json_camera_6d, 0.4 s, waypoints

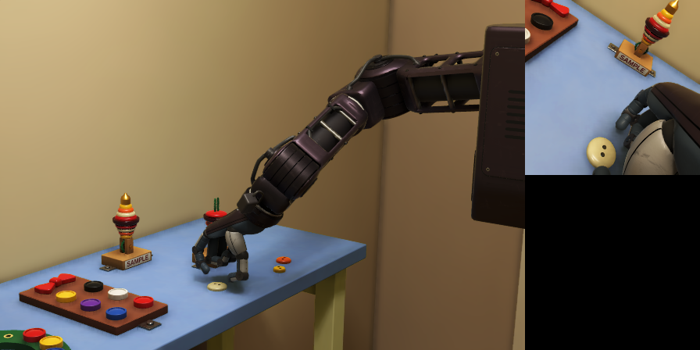R -66 154 1188, -14 99 8, -76 -15 63, 25, tips 13 13 91, 13 65 91, 5 37 62, -8 34 56, -18 33 50. Camera 424, 2 -98 -22
{"arm": {"position": [-0.066, 0.154, 1.188], "rotation": [-0.633, -0.027, -0.774, -0.762, -0.153, 0.629], "gripper": 0.025, "thumb": [0.013, 0.013, 0.091], "index": [0.013, 0.065, 0.091], "middle": [0.005, 0.037, 0.062], "ring": [-0.008, 0.034, 0.056], "little": [-0.018, 0.033, 0.050]}}

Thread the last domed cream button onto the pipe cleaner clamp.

{"arm": {"position": [-0.067, 0.163, 1.190], "rotation": [-0.633, -0.027, -0.774, -0.762, -0.153, 0.629], "gripper": 0.018, "thumb": [0.013, 0.016, 0.090], "index": [0.013, 0.062, 0.090], "middle": [0.006, 0.037, 0.062], "ring": [-0.008, 0.033, 0.056], "little": [-0.018, 0.033, 0.050]}}
